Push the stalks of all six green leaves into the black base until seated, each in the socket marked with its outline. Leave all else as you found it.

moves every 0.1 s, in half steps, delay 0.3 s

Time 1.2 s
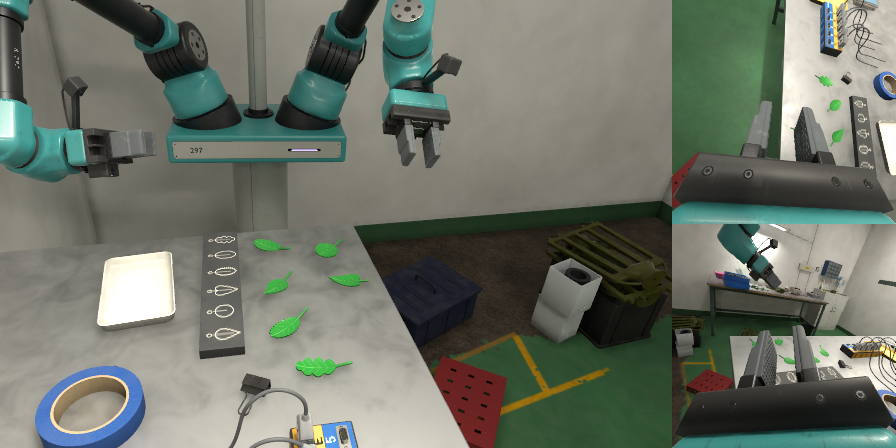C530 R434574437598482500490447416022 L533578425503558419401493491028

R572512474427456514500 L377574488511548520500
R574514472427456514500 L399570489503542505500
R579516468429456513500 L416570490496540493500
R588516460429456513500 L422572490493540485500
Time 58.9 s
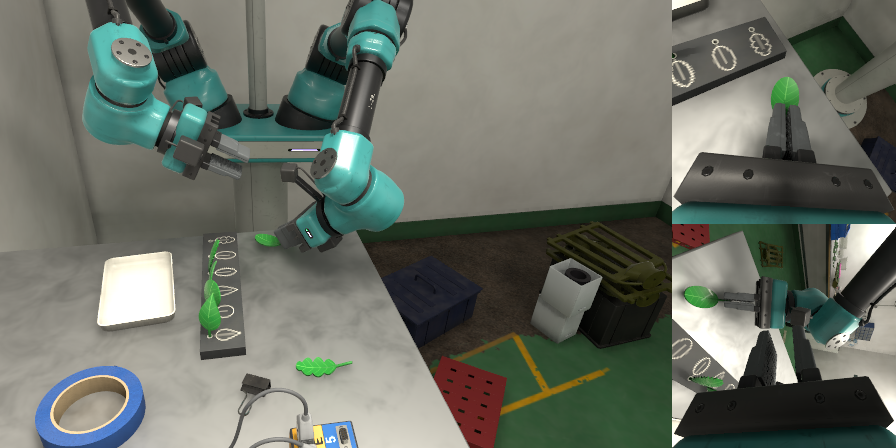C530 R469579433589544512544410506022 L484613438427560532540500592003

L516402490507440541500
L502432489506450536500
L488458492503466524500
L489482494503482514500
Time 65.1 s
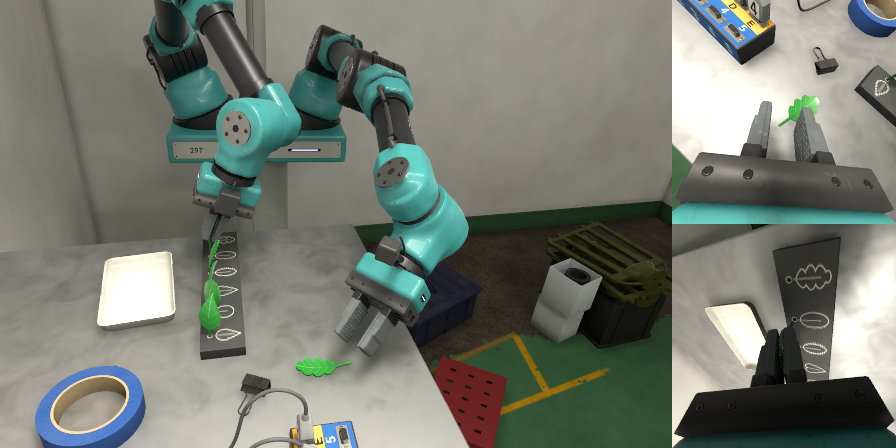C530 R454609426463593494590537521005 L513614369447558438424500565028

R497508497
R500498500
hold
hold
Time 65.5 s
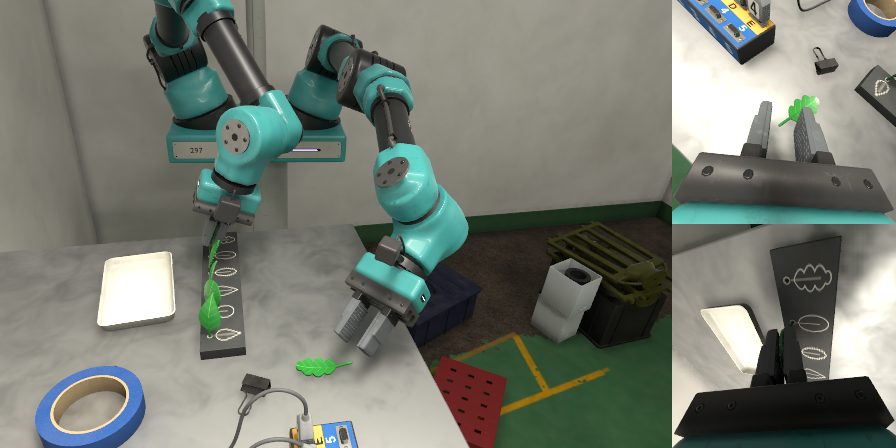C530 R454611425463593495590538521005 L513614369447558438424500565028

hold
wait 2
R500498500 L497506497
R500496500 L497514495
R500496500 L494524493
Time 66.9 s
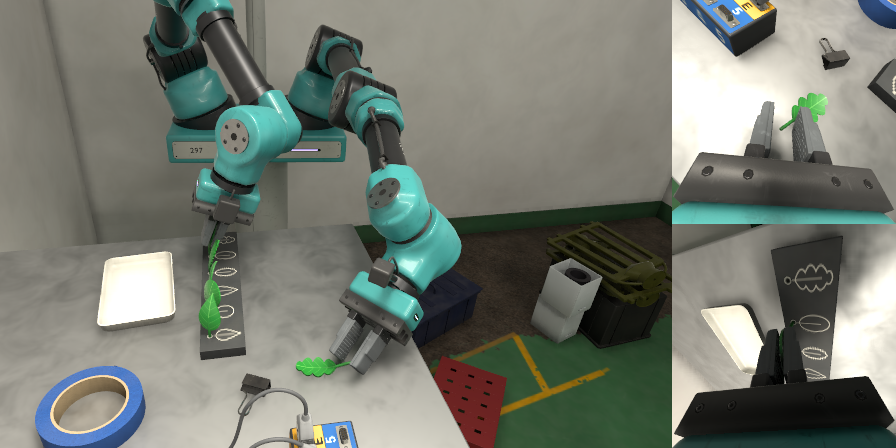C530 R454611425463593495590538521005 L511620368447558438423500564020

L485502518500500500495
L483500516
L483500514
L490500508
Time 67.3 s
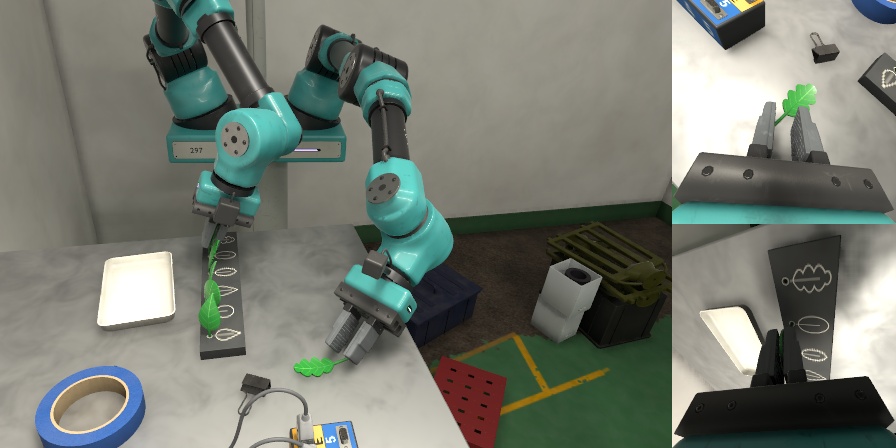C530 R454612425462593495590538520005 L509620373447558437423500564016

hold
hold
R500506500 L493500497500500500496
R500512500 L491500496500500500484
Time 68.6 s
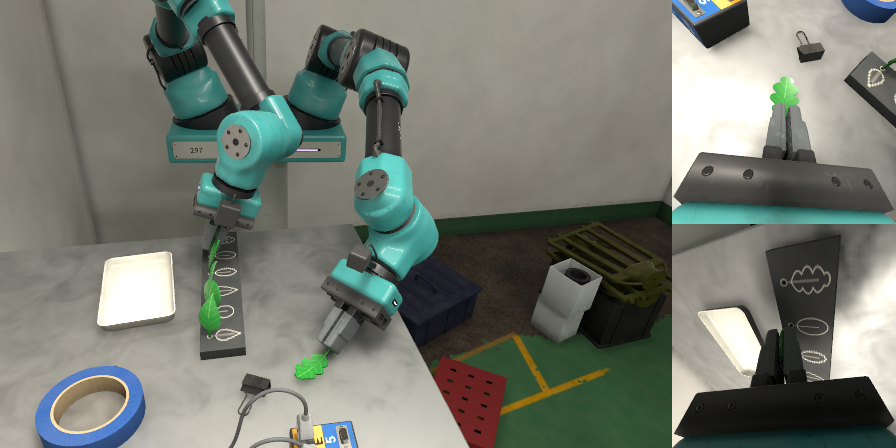C530 R454613425462592493590538520005 L505620374448558437423500564003

hold
hold
R500500500500500500500
hold
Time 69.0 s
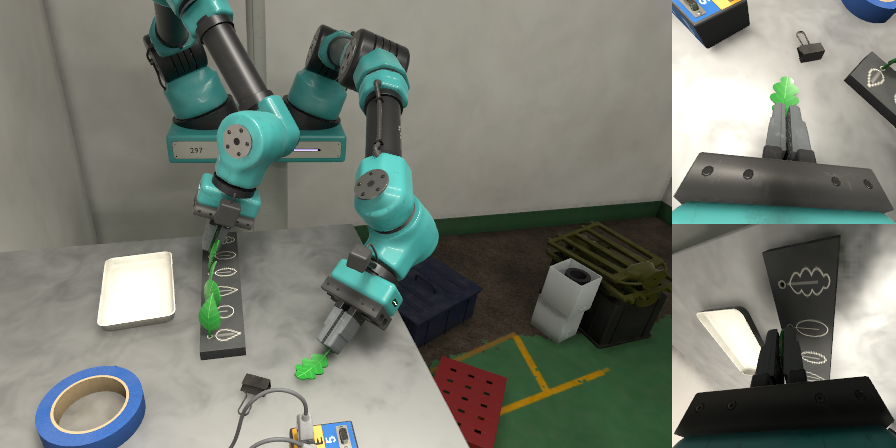C530 R454613425463592491590538519005 L505620374448558437423500564003

hold
hold
R500500500500500500517
hold
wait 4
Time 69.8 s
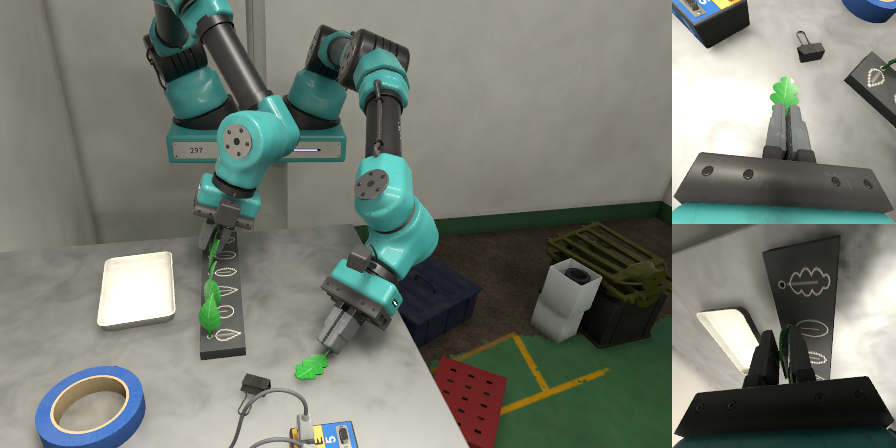C530 R454613425463592491590538519022 L505620374448558437423500564003

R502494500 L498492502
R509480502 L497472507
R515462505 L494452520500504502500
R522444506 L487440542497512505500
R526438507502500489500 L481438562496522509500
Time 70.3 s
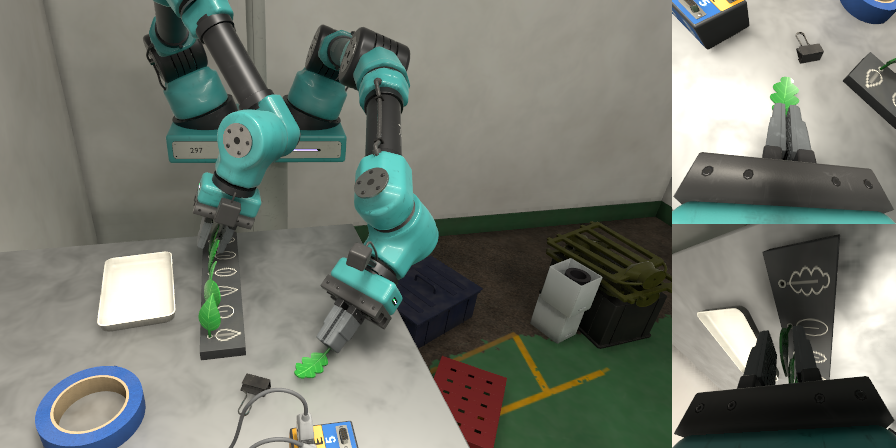C530 R455612425463592491590538519022 L505618375447558437423500564003

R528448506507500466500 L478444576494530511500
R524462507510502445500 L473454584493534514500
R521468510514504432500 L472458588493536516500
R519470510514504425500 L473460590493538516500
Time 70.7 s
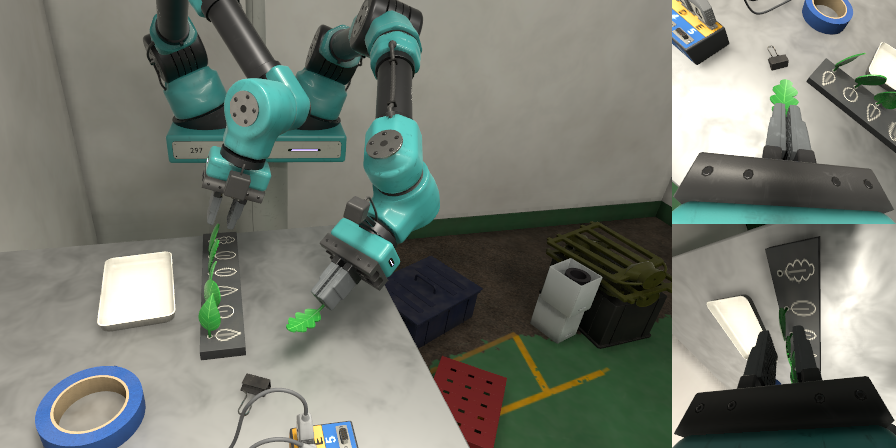C530 R460600427474596493594527519022 L501605387436552444433498574003

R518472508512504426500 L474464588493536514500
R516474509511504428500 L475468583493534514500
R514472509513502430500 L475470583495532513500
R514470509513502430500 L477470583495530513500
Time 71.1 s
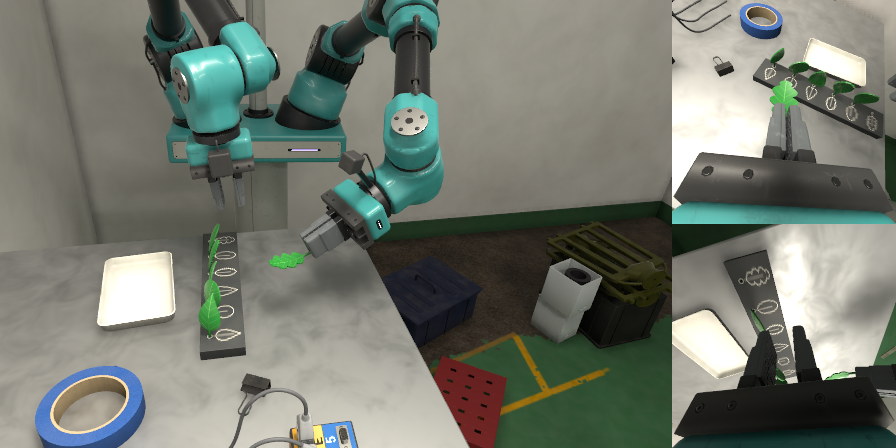C530 R465593429526597503595474517022 L495596406419542460454497589003

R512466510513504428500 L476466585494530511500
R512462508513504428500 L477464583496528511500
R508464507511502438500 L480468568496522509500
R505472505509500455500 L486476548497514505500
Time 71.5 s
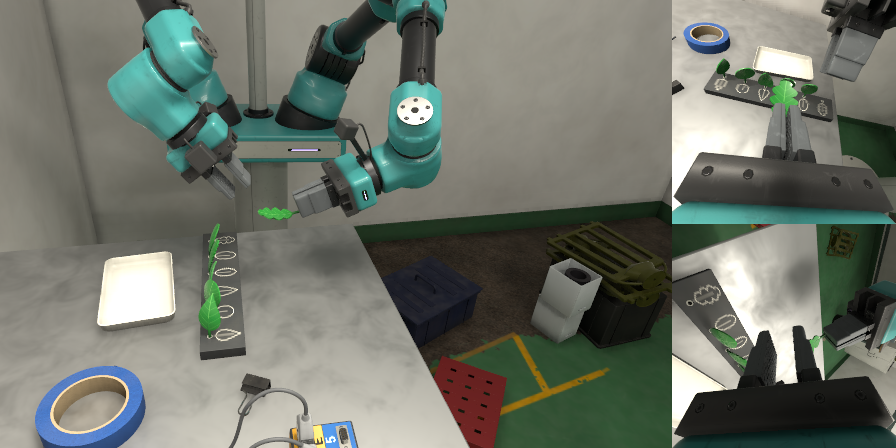C530 R468587432571570509569429511022 L490589425408532477475498597003

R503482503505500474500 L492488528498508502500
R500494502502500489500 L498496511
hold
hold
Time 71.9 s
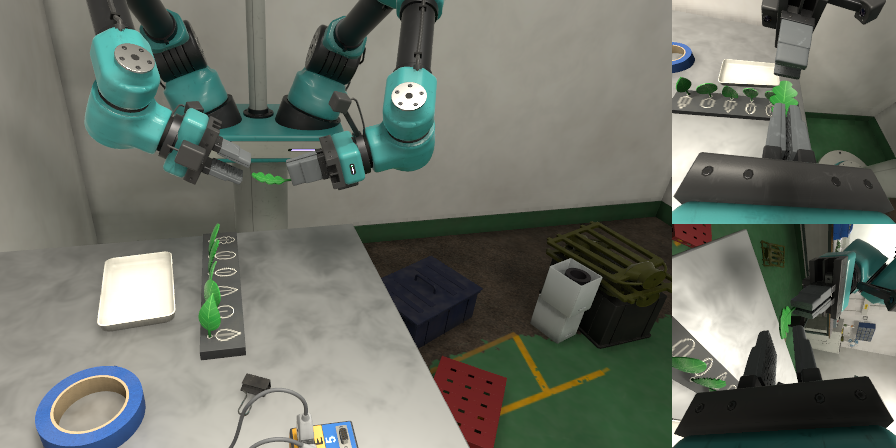C530 R469581433590542512542409506022 L486584436405528487486500599003

R502504502503502493500
R504508501505504487500
R515512503505504485500
R529514504505502485500
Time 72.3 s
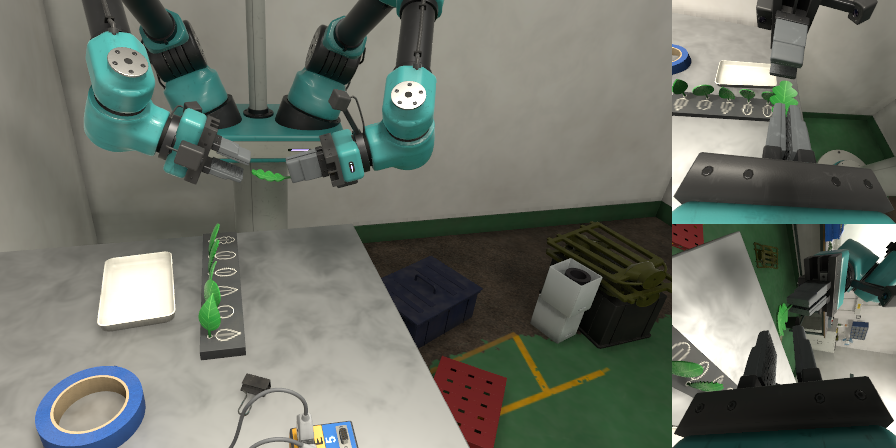C530 R470581433591539512539408505022 L486584436405528487487500599003

R540516506
R542516505
R538512504
R525508503
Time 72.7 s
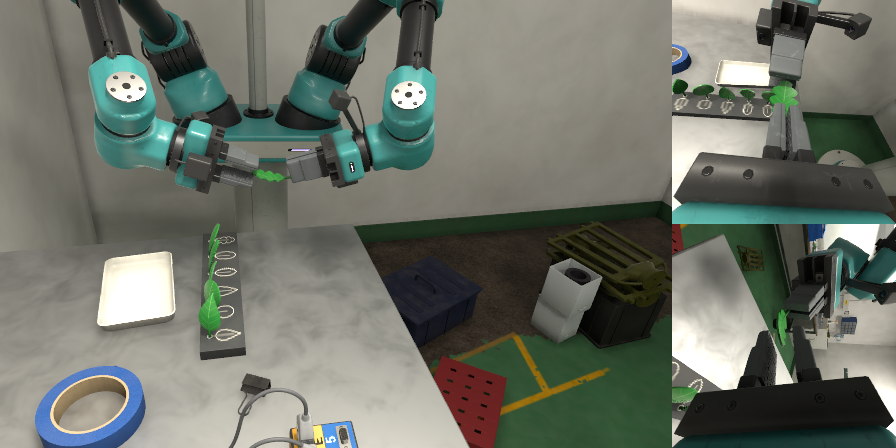C530 R475584434595530511530405501022 L486584436405528487487500599003

hold
R504502501
R500500500500500500478
hold
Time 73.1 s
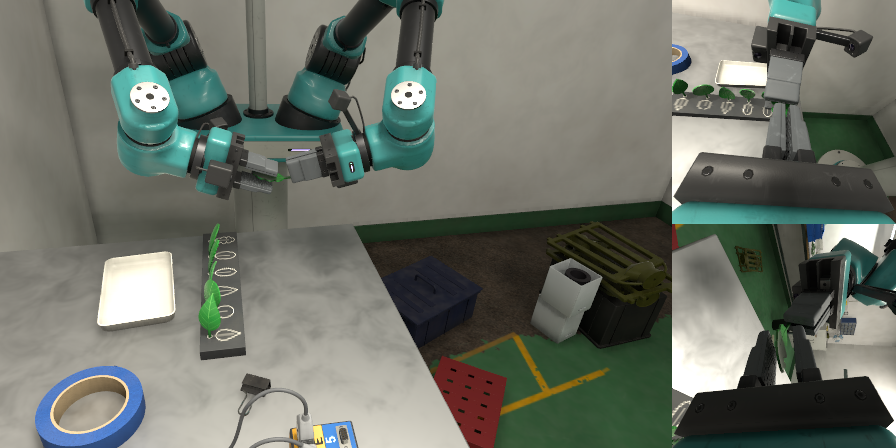C530 R481586434595530511530405501022 L486584436405528487487500599003

hold
hold
hold
hold
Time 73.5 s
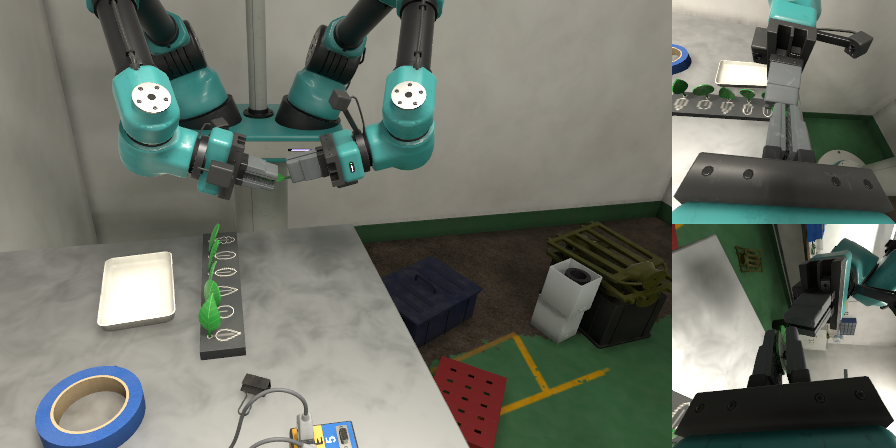C530 R481586434595530511530405501005 L487584436405528487487500599003

hold
hold
L498500500500500500525
hold
L500500500
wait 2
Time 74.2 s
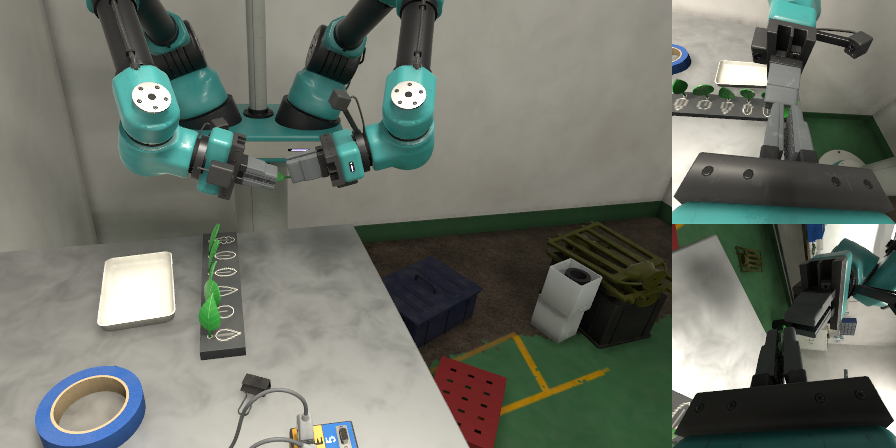C530 R481585434595530511530405502005 L486584436405528487487500599015

hold
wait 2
R484504500498500517500 L504498501500500500540
R465508499494498536500 L510498500500498500540
R455510502490496555500 L516496500502496500540
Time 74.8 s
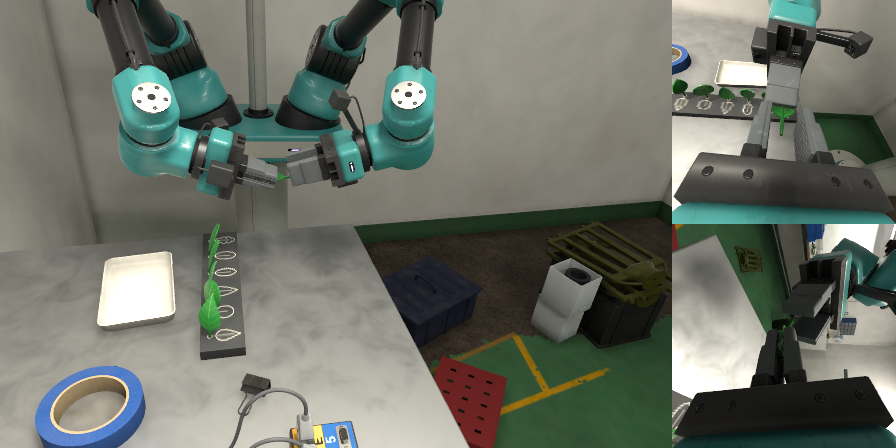C530 R481586434595530511530405501005 L486584436405528487487500599028

R451514502488496568500 L521496502502496500540
R455512502487496572500 L521496504500494498540
R458514503485496573500 L521498504500492498537
R460514505485496571500 L521500502500490498500
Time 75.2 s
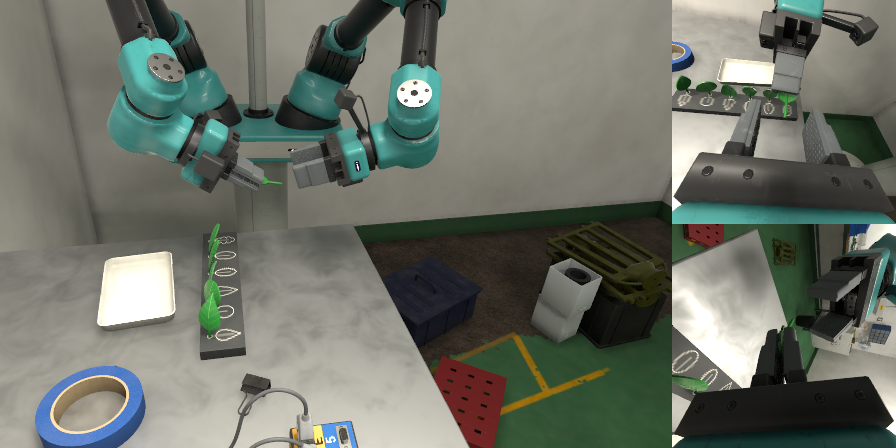C530 R472588435577562510562422508005 L490583436405528486485499599057

R460514505487496570500 L523502501501490496500
R462514504487496570500 L521504502501490496500
R466516505486496568500 L519504502502488498500
R464522506487494570500 L518506500502486498500
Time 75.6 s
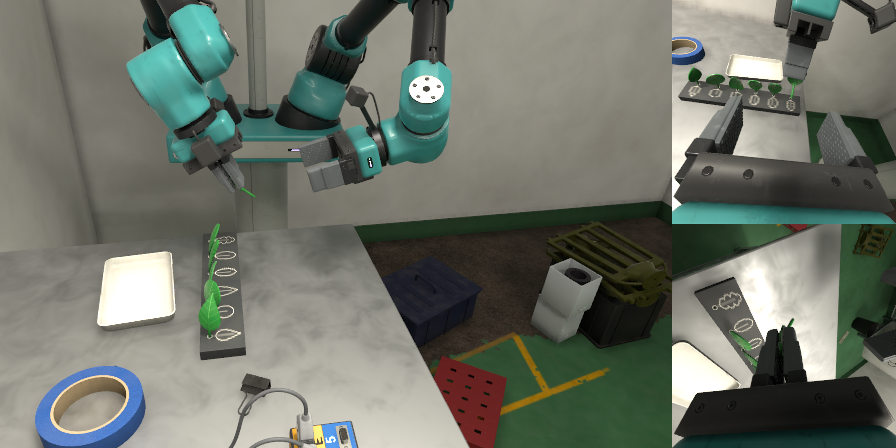C530 R463591435535593504592464516005 L494583437407530479478499598093

R464530506486494575500 L520506500501486496500
R468544505487496564500 L521508502501488496500
R477564505491498545500 L523506503501488496500
R482566502495498526500 L519504502500490498500
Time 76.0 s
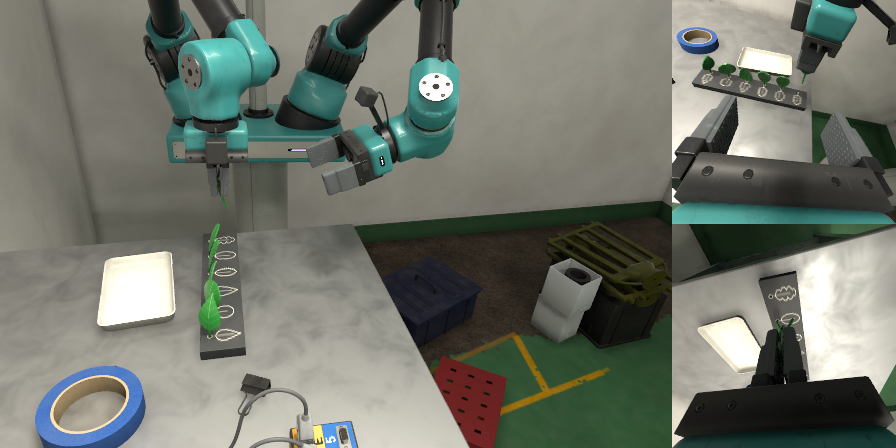C530 R455595436484599495596516521005 L498584437410533471469499595094

R492544502 L515502501500494498500
R498522500 L508502500
L504500501
hold
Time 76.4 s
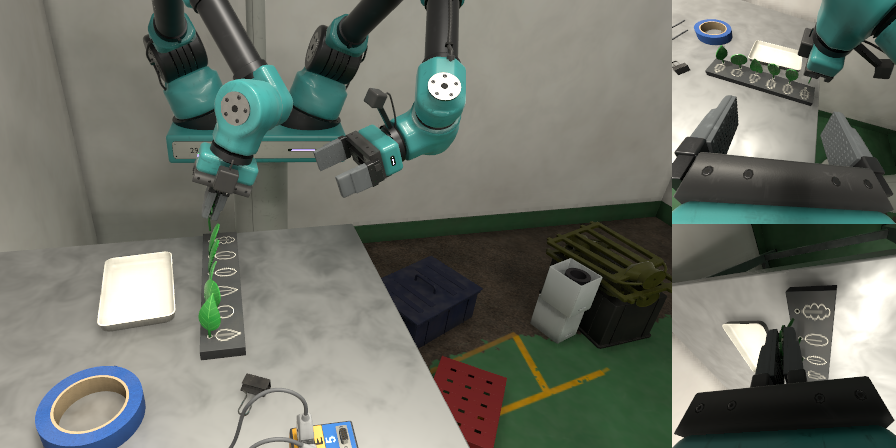C530 R452607437463592490590538521005 L503585437413534464462500593094

R500500500
hold
R500502500
R502508502498500500500
R502512502
R500512498
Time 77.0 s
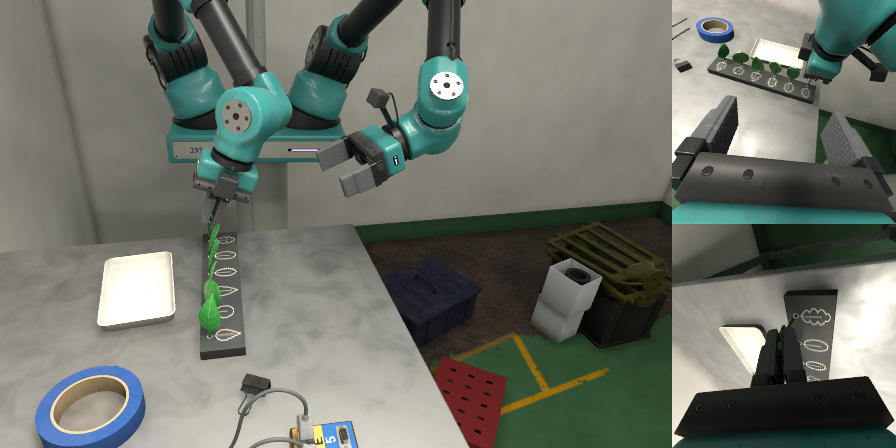C530 R452608437463593490590538521005 L503585437413535464462500592094

R497510495
R499508496
R500506498
hold
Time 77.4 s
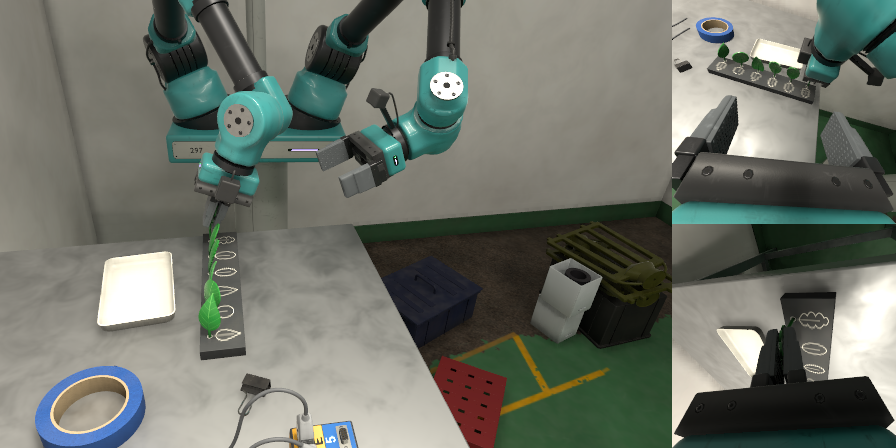C530 R452610437463592490590538520005 L503585437413535464462500592094

hold
hold
R500506500
R500512500
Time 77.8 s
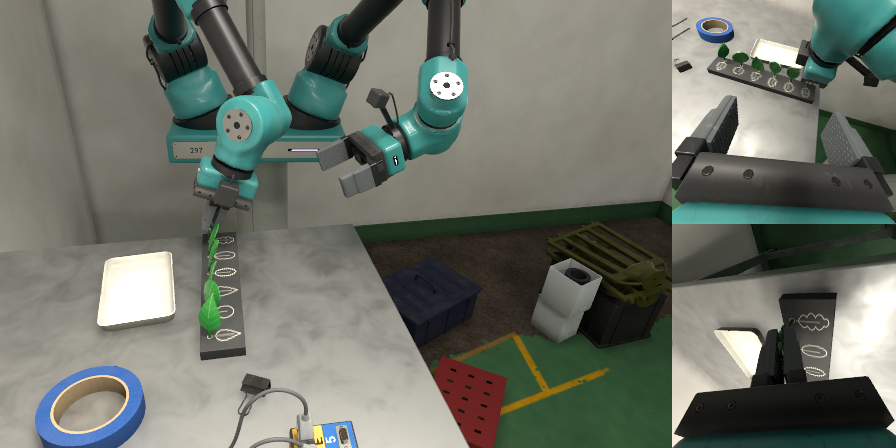C530 R452611436463592490590538520005 L503585437413535464462500592094

R500514500
R500512500
hold
hold
R500500500
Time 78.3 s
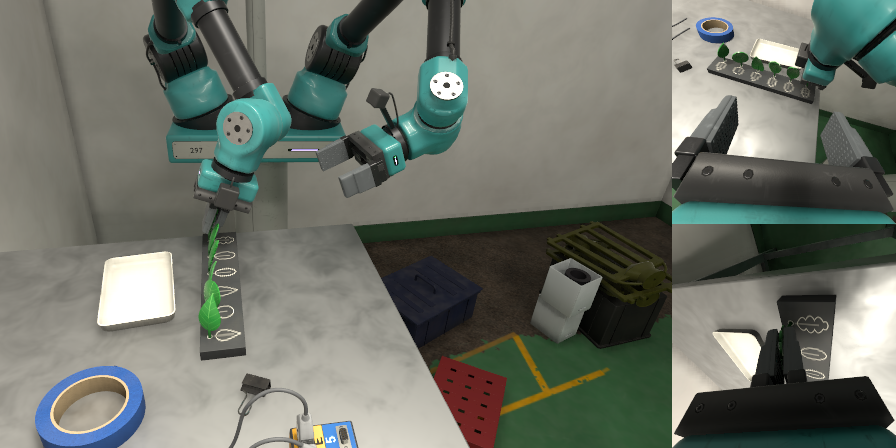C530 R452613436463592490590538520005 L503585437413535464462500592094

hold
hold
hold
R500500500500500500517
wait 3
R502494500
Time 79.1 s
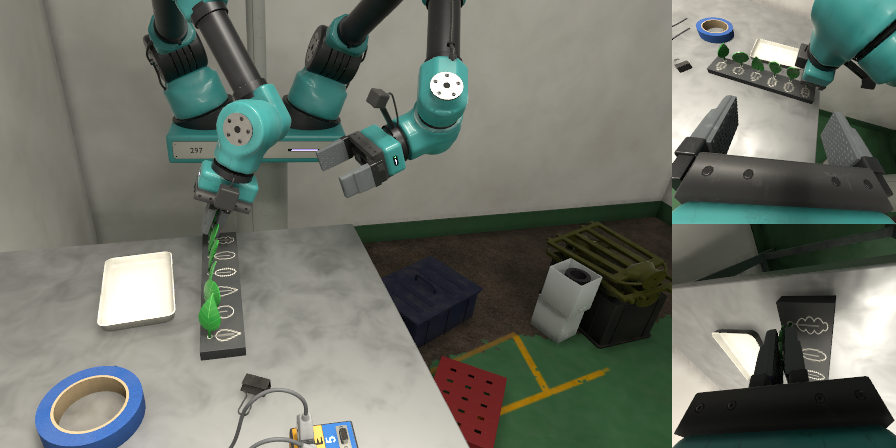C530 R452613436463592490590538520016 L503585437413535464462500592094

R509480502
R517462504
R524444507
R520434508497502495538
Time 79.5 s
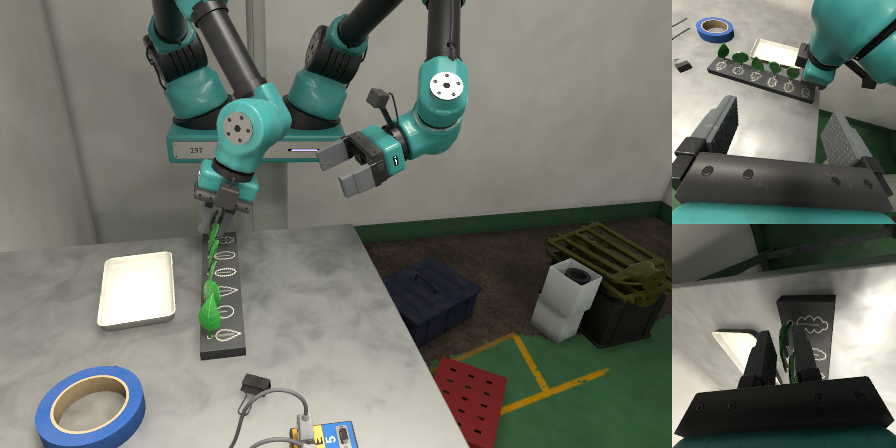C530 R452611436463592490590538520022 L503585437413535464462500593094

R505438511487504478500
R484444512480506463500
R462452514474506455500
R454458516473506453500
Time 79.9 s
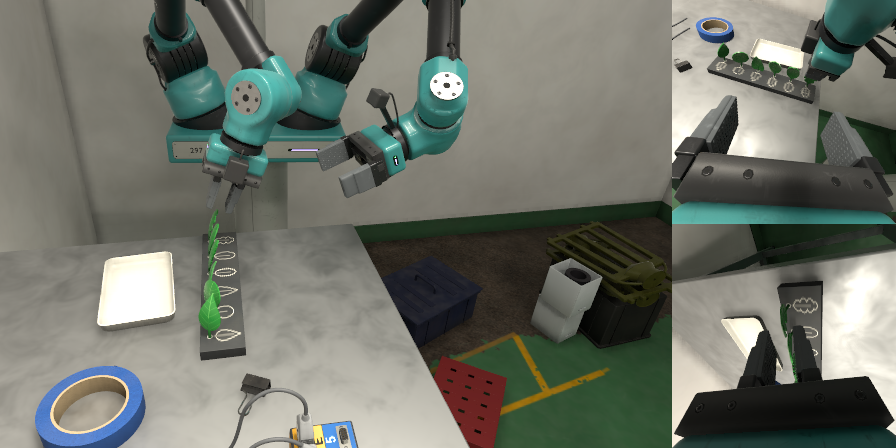C530 R456598438470594486593532518031 L503585437413535464462500593094

R462466514482506463500
R474476512489504478500
hold
R497498503499500496500
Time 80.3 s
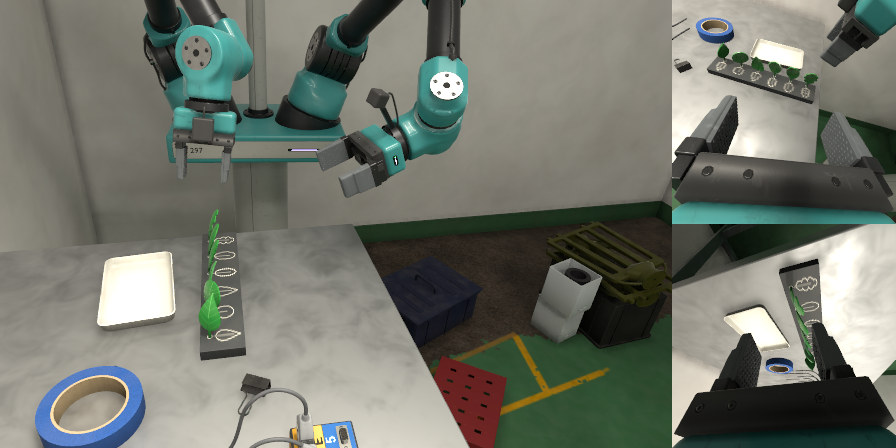C530 R448589441499595470599505510060 L503585437413535465462500593094

hold
L500500500
hold
hold
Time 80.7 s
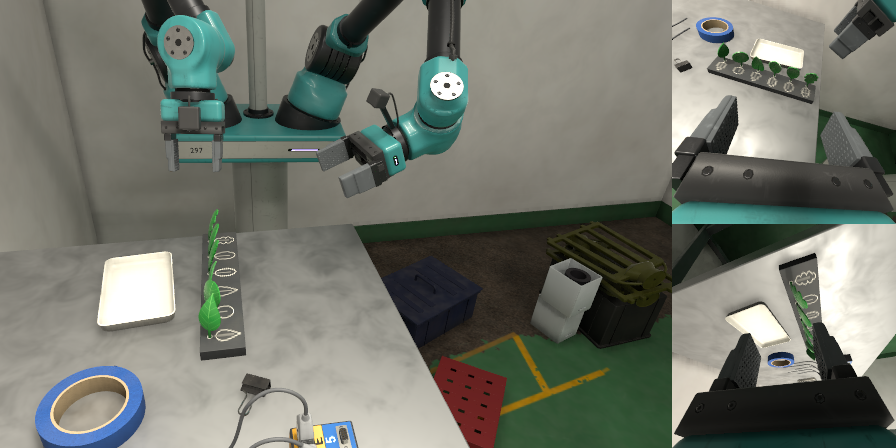C530 R446588442503595468600500509060 L503585437413535465462500593094

hold
hold
hold
hold
